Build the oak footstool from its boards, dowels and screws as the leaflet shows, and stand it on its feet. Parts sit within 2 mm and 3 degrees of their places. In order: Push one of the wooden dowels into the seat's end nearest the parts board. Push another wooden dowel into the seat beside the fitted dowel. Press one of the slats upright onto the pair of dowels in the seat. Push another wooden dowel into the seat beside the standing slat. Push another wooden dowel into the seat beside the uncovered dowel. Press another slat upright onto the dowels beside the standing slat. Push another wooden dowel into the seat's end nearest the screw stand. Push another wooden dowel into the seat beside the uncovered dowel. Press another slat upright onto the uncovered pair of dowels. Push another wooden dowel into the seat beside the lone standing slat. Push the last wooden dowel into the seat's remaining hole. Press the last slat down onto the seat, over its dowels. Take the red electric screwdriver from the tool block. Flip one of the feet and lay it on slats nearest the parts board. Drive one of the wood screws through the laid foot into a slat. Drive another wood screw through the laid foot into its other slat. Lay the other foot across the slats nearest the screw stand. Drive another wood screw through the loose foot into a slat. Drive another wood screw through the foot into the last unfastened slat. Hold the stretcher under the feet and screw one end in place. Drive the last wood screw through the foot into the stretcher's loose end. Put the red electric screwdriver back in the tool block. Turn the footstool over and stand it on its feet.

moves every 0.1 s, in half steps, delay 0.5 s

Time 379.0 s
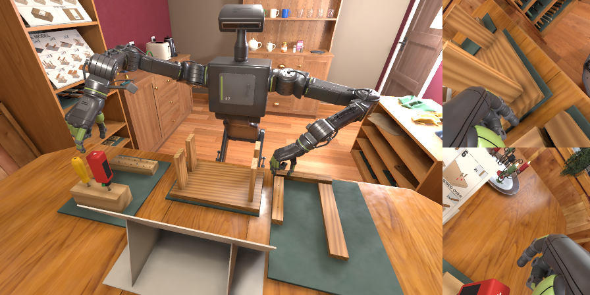C535 R403584382480598505475500403044t515506620i515588621m506543575r490540566l478539560e405543479 L560636407496599487597500475029t515484625i515423625m506457575r490460566l479461560e645579448

Rm500508499r501517498l499523495
Rr500509498l501506497
R499506504499496499500t499511501i500485501m500488500r500491499l501489504 L501510501
R497522506497486500500i500483501l501490504 L500534497e496504493
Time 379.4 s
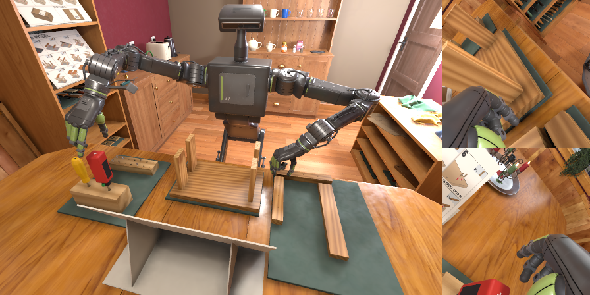C535 R403584382480598506475500403092t516490624i520603625m504591626r487579622l475563607e405543479 L560636407496599487597500475029t515484625i515423625m506457575r490460566l479461560e645579448

R497540506497482500500t500514501i500485501m500488500r500488500 L499546499
R497552506499484499500t500512500m500490500r500490500l499499500 L499544499
R499562504499488499500t500505500i500497500m500495500r500495500 L499532501
R500568503t500504500m500495500r500496500 L500514503
